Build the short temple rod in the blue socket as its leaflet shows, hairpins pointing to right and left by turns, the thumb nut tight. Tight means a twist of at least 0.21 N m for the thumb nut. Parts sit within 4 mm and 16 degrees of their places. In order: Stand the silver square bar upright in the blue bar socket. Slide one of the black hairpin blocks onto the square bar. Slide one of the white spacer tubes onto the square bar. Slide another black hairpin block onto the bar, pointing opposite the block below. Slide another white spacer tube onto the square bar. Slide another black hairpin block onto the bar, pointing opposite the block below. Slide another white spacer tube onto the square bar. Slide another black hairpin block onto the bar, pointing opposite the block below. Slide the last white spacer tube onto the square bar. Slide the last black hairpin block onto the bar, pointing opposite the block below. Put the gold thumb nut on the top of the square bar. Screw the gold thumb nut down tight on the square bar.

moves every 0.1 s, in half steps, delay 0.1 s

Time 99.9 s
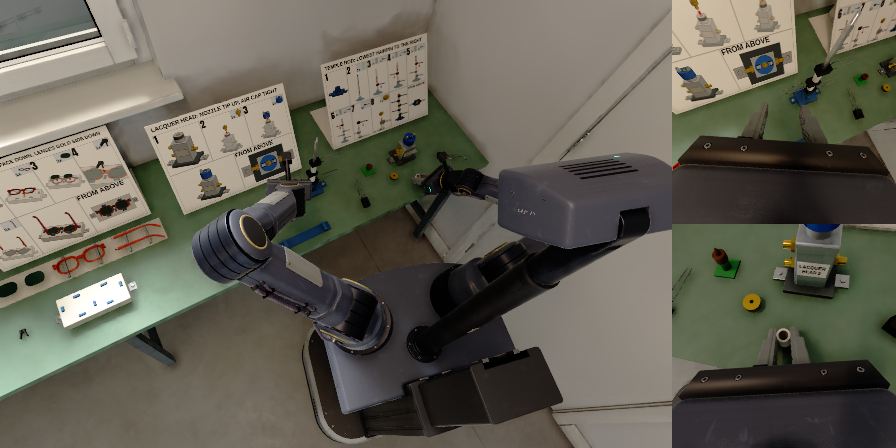C563 R601801447450572549571500571016e692733377 L492750402496574567600500506042e473652310

R454424490500496500500e488470525
R430422491500494500500
R419424491500492500500
R413424491500492500500
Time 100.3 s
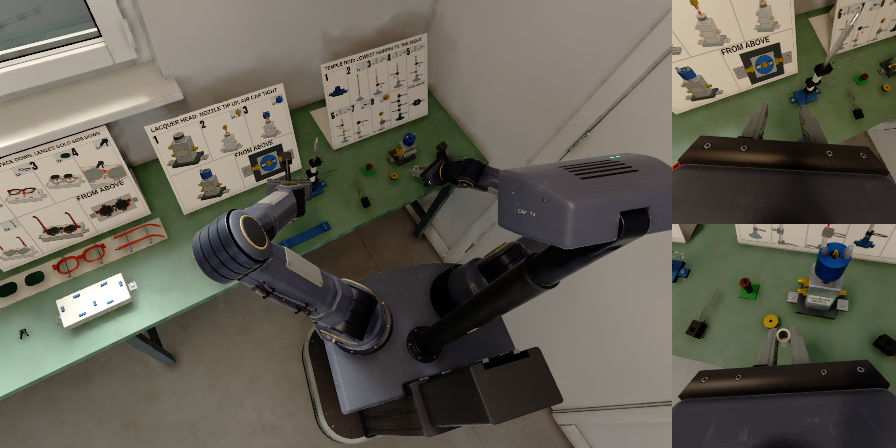C563 R591786446449572547568500573016e688726384 L492750402496574567600500506042e473652310

R413426491500492500500e452470556
R415428492502492501500e449472553
R411426490502490501500e440470553
R413426491500490500500e438466553
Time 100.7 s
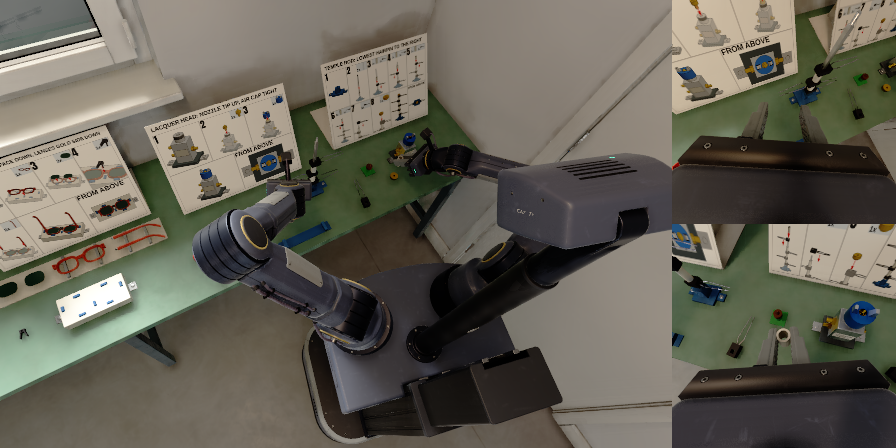C563 R573771444446572545564500577016e677720395 L492750402496574567600500506042e473652310

R416428490500492500500
R416428490499492502500
R416426490501492503500
R413424491502492501500e425464537
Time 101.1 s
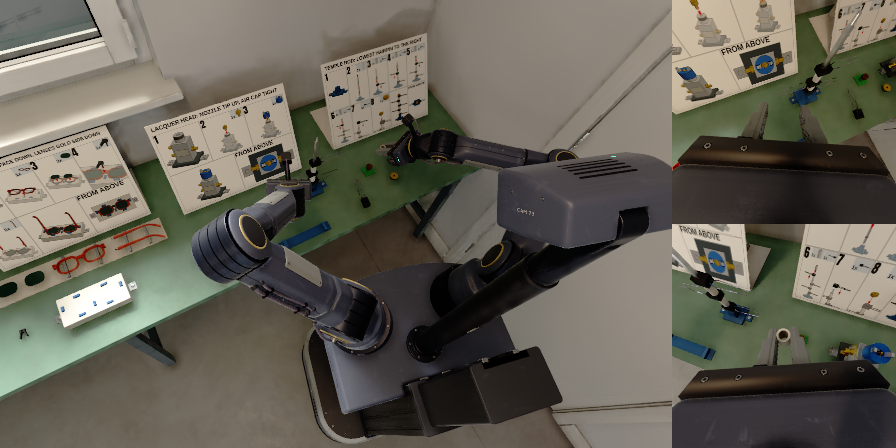C563 R556756442443572541559501581016e664711404 L492750402496574567600500506042e473652310

R413426491500492500500e425466532
R415426492500492500500e422464527
R416426490500492500500e418464523
R418430489502492501500e422470518
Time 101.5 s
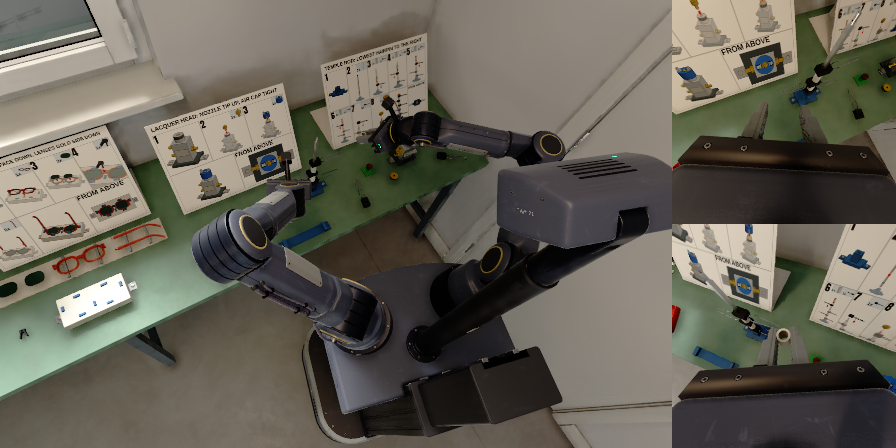C563 R538741441441572538554500584016e648704410 L492750402496574567600500506042e474652310

R424436491501492503500
R442448494
R461462495500496500500
R482480497
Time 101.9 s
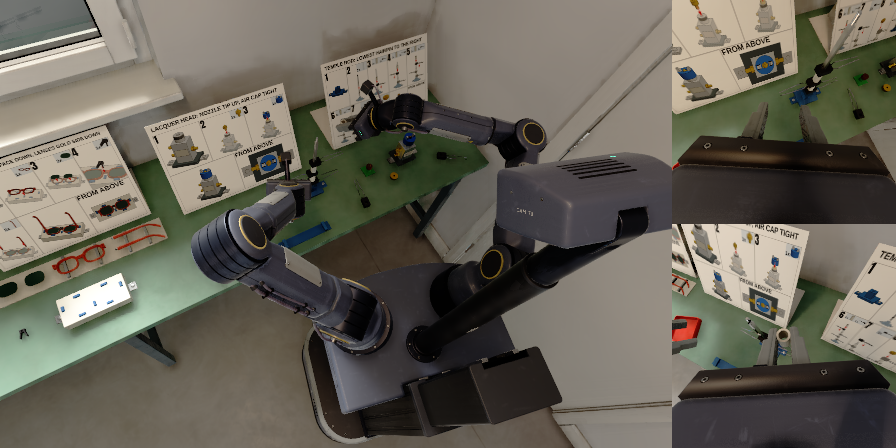C563 R523729439439572535550501586016e636699411 L492750402496574567600500506042e473652310

hold
hold
hold
hold
hold
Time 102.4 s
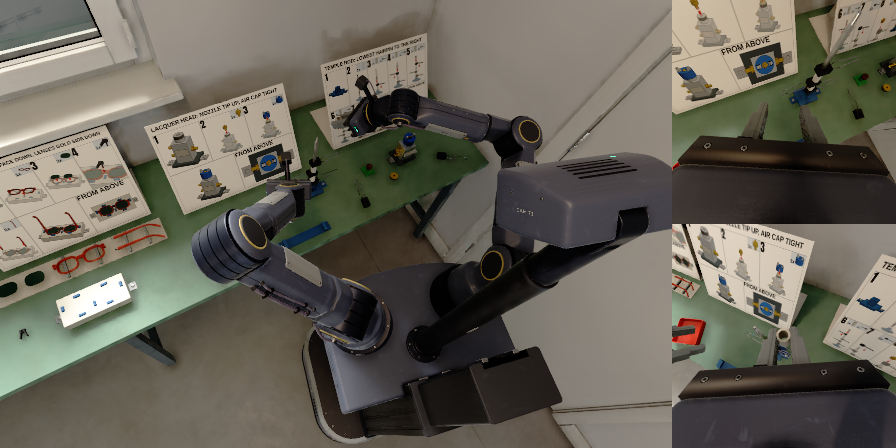C563 R522728439439572535550500587016e635698411 L492750402496574567600500506042e473652310

R503500497
hold
R504498500
hold
R503498499
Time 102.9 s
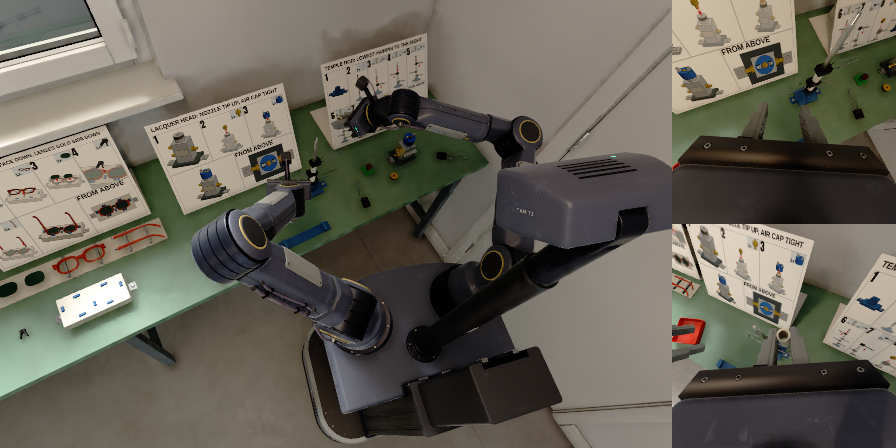C563 R522728439439572535550500587016e635699411 L492750402496574567600500506042e473652310

R497498497
R483502489
R467506480
R452508474
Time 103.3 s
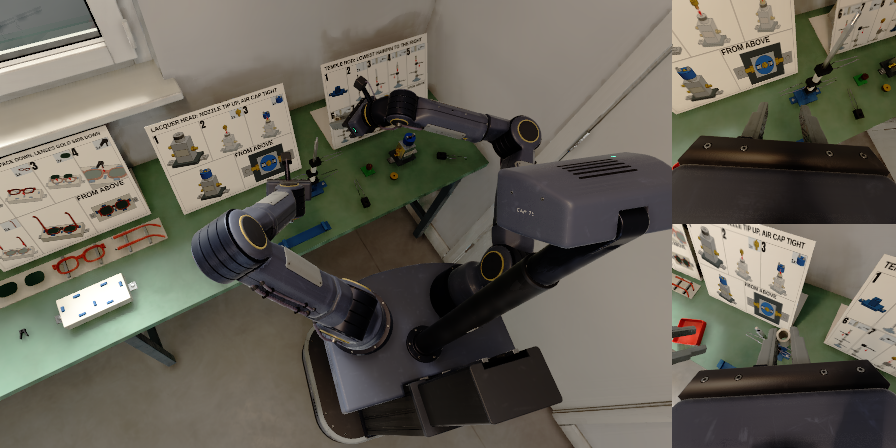C563 R519729438439572534550501587016e632698412 L492750402496574567600500506042e473652310

R450508474e451506504
R454510475
R463514479
R479516487
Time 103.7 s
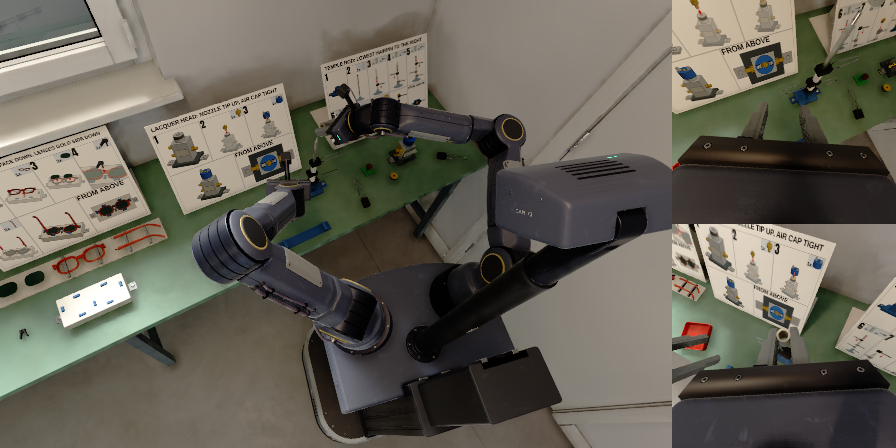C563 R509732433439572535550500587016e623699412 L492750402496574567600500506042e474652310

R494518493
R501522496
R503530499
R503538499
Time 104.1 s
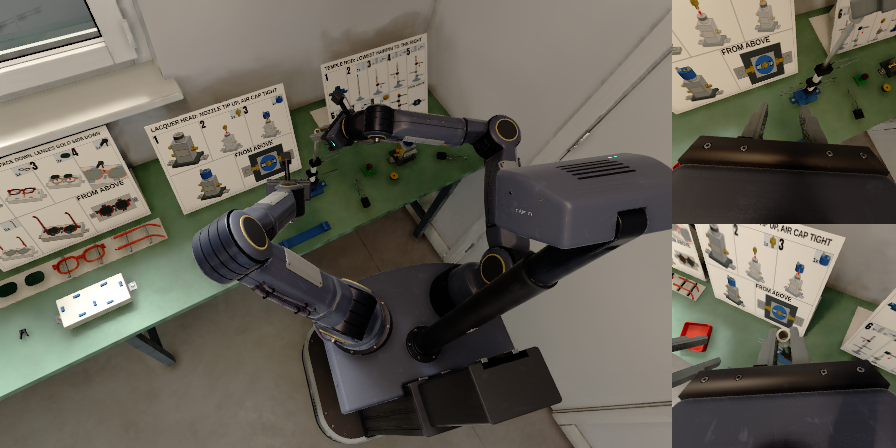C563 R508737432439572535550500587016e622701413 L492750402496574567600500506042e474652310

R501546498
R503562499e500540506
R503576499e501552507
R503578499
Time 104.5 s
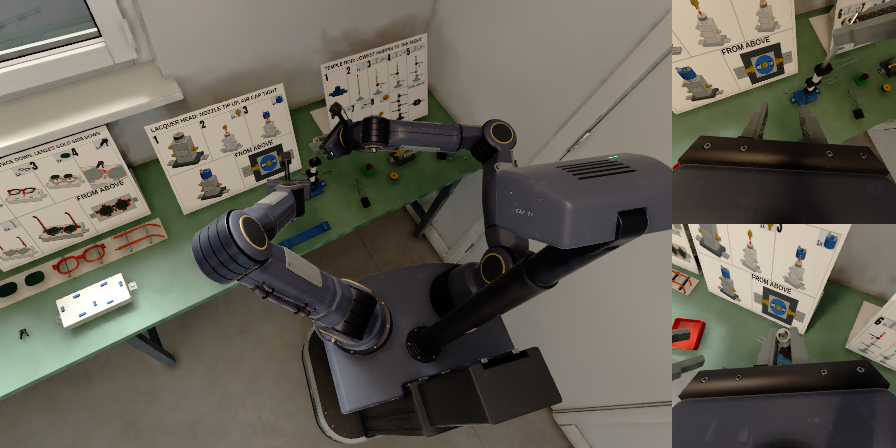C563 R508749433439572535550500587016e622708414 L491750402496574567600500506042e473652310

R501572496
R503554499
R503534499500500500519
R503516499
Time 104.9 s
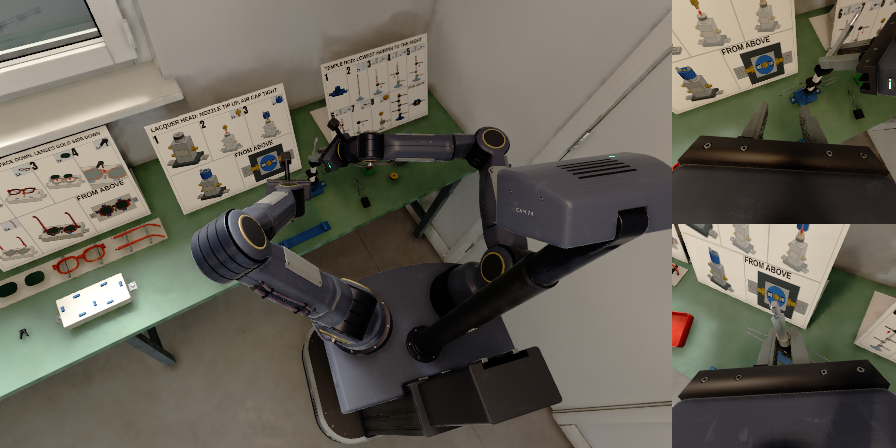C563 R508761433439572535550500587016e622715414 L492750402496574567600500506042e473652310

hold
hold
hold
hold
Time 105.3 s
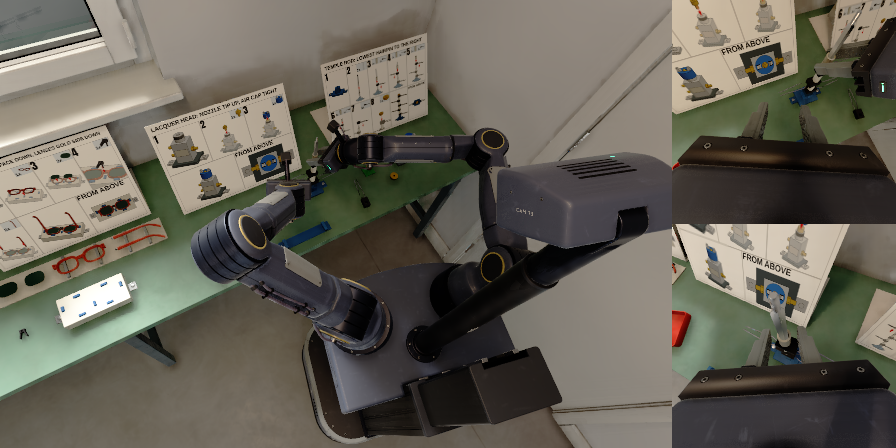C563 R508762432439572534550501587035e622715414 L492750402496574567600500506042e473652310

hold
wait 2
R517486490
R537478478500502500504
R559484472500508500500
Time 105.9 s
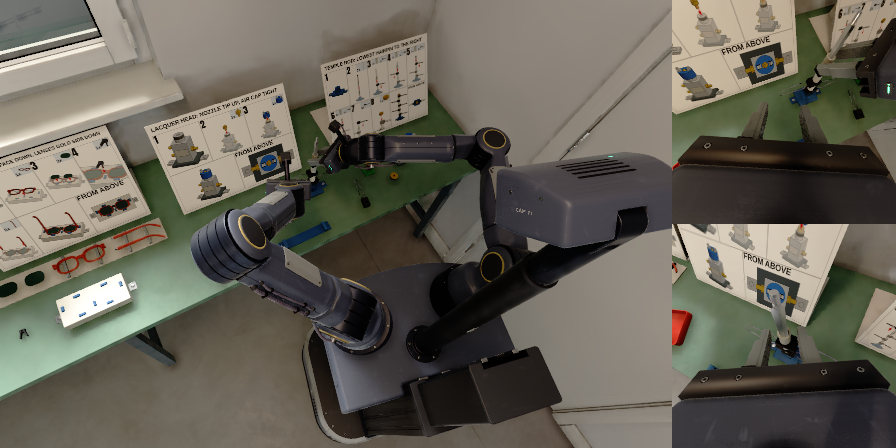C563 R511760430439572535550501586035e625713414 L491750402496574567600500506042e473652310

R571506473500516500500e553506498
R581538475500526500500
R583564475500534500500
R587574477500538500500
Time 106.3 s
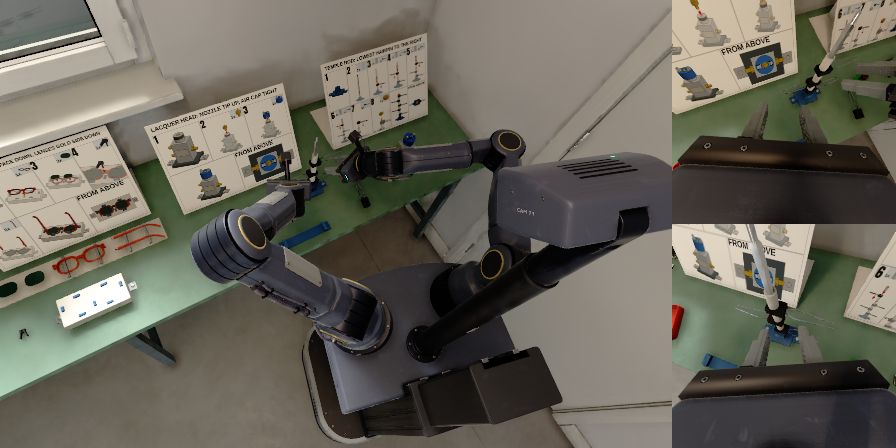C563 R529768425448572546566501575039e635717413 L492750402496574567600500506042e473652310

R588576475500540500504e529560492
R590578476500542500500e528570490
R587576477501540498500e522568487
R586574479501540498500
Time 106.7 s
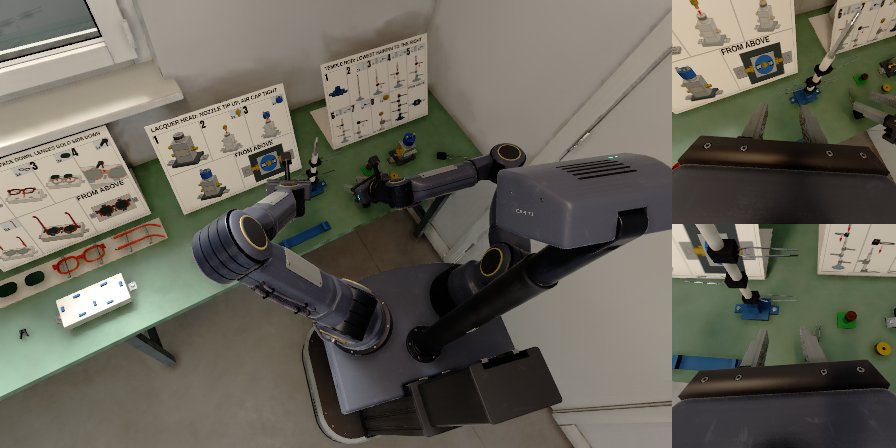C563 R545782421461571558583501556043e642730411 L492750402496574567600500506042e474652310

R580568478501536498500
R564556480498530499500
R545536486498520499506
R525518493
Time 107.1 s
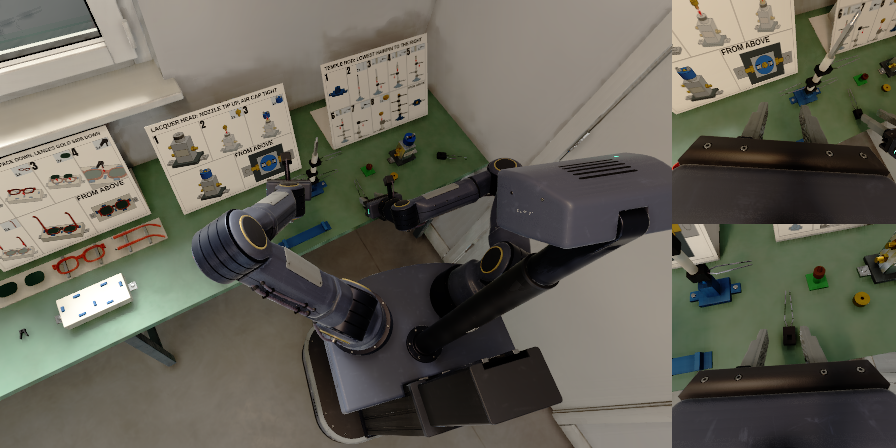C563 R558793417474572564593501537043e645740408 L492750402496574567600500506042e473652310

R510508496501504498500
hold
R498498499500500500506
R500498500500500500497
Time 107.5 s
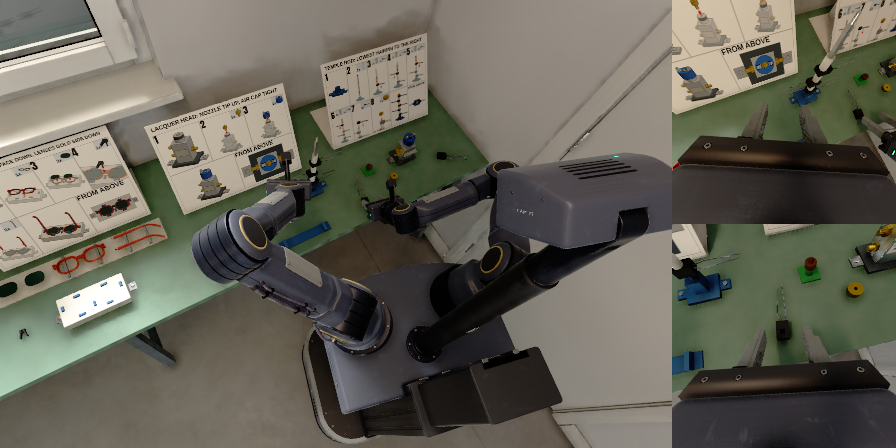C563 R559794417475572565593500536049e645740408 L492750402496574567600500506042e473652310

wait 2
R501498498
hold
R500500500
R497512512500496500500
